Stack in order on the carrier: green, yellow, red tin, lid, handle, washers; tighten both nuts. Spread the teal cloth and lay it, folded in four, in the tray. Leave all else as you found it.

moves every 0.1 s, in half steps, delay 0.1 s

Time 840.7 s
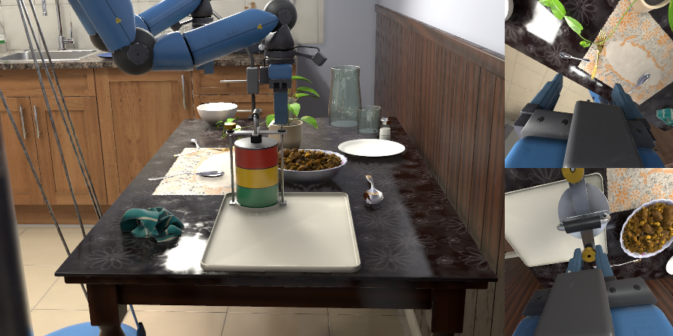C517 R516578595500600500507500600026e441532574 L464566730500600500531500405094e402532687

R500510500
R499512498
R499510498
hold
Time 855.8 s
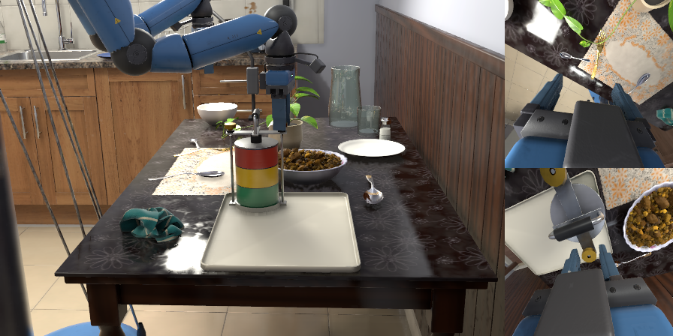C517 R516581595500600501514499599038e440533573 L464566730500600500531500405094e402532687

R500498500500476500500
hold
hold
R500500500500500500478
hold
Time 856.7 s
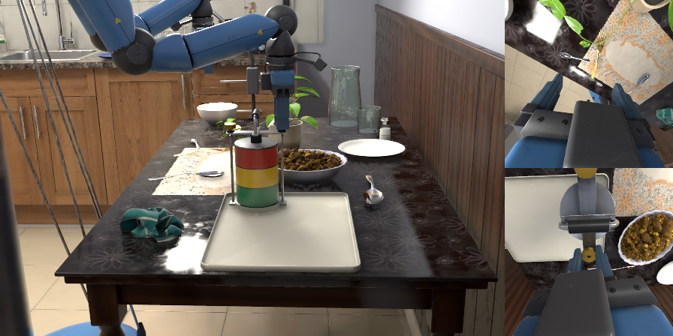C517 R516581595500600501494499600026e440532573 L464566730500600500531500405094e402532687

R498500501500510500500
R498500501500550500500
R500500500500594500500
R500500500500614500500
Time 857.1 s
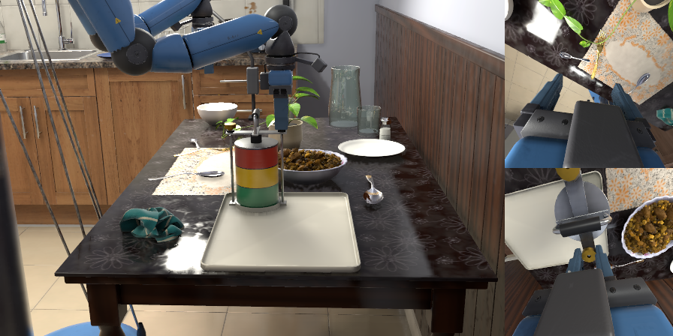C517 R516581595500600501520499598026e440533573 L464566730500600500531500405094e402532687

R500500500500618500500
R500500500500618500500
R500500500500618500500
R500500500500618500500
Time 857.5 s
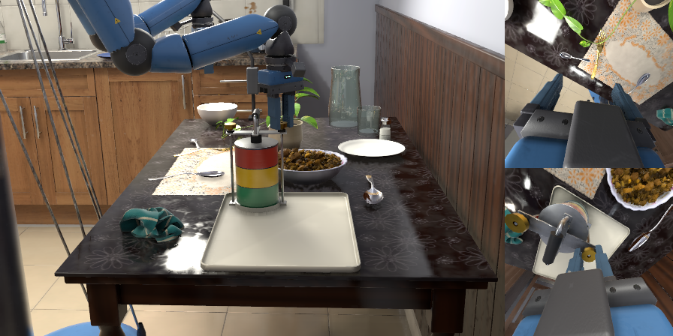C517 R516581595500600500589500546026e440533573 L464566730500600500531500405094e402532687

R500500500500618500500
R500500500500618500500
R500500500500618500500
R500500500500620500500
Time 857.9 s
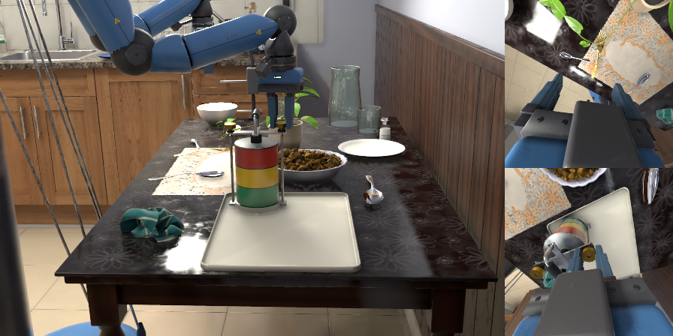C517 R516581595500600500591500459026e440533574 L464566730500600500532500405094e402532687

R500500500500620500500
R500500500500618500500
R500500500500618500500
R500500500500618500500
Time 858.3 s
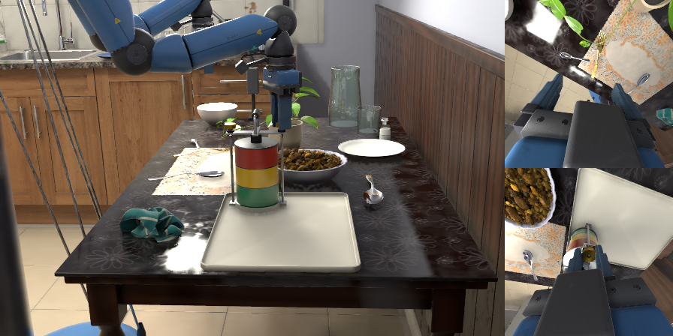C517 R516581595500600499525499403026e440533574 L464566730500600500532500405094e402532687

R500500500500618500500
R500500500500620500500
R500500500500620500500
R500500500500618500500
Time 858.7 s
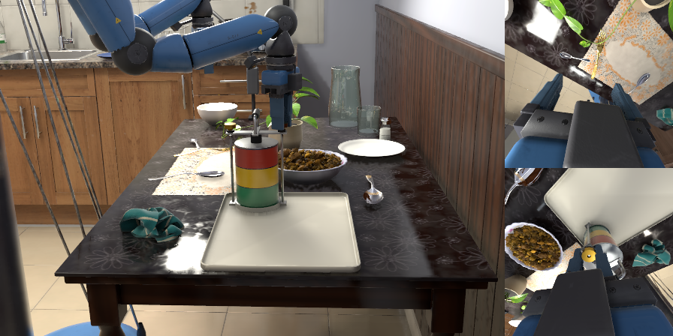C517 R516581595500600499439499421026e440532574 L464566730500600500531500405094e402532687

R499500498500618500500
R499500498500618500500
R500500500500618500500
R500500500500618500500
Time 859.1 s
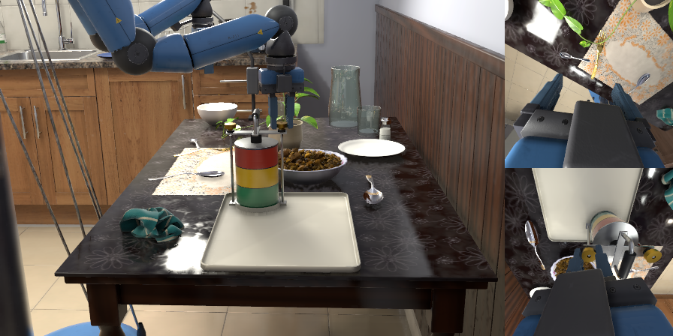C517 R516581595499600500400499498026e440532574 L464566730500600500532500405094e402532687

R499500498500618500500
R499500498500620500500
R500500500500612500500
R498500501500568500500
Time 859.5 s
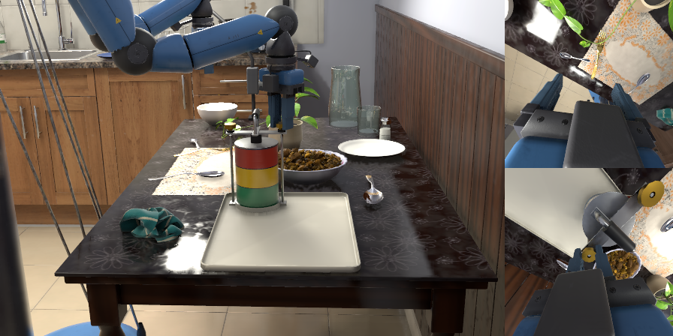C517 R516581595499600500436499577026e440532574 L464566730500600500532500405094e402532687

R497500500500524500500
hold
hold
R499500498500500500512 L500500500500500500460
L500500500500500500460
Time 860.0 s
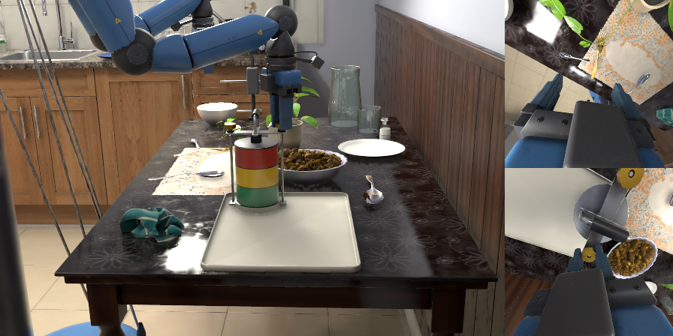C517 R516581595500600501453499588026e440533573 L464566730500600500531500405094e402532687

L499498498500500500460
R500500500 L499498498500500500460
L500498500500500500460
L500500500500500500461
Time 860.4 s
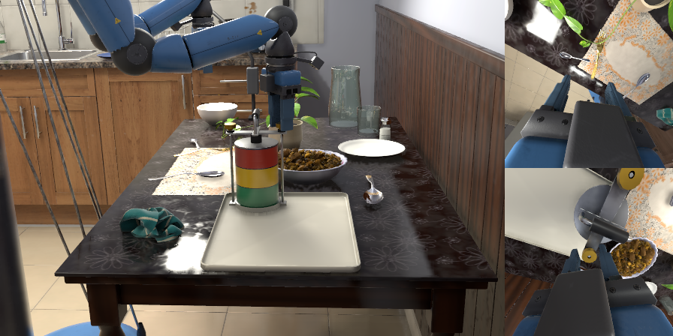C517 R516581595499600501453499588038e440533573 L464566730500600500532500405060e402532687

hold
hold
hold
hold
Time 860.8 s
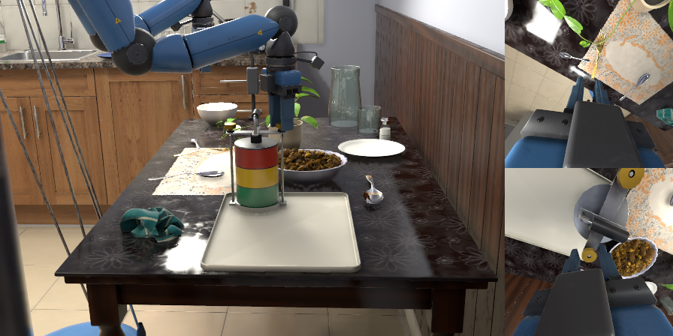C517 R516581595499600501453499588038e440533573 L464566730500600500532500405021e402532687

R500500500500492500500 L502500496499502498500
R500500500500450500500 L510502471495510491500
R498498501500406500500 L520506442490522485500
R497498500500386500500 L529508419485532479500
